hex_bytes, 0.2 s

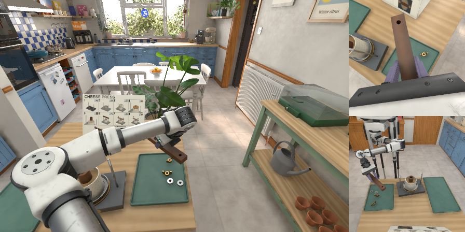R -55 457 502, -39 83 40, 70 -1 71, 37. Base. Camera 690, 0 53 85, 100 0 0

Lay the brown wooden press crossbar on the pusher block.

9645F882F8E7803691BF3800800800
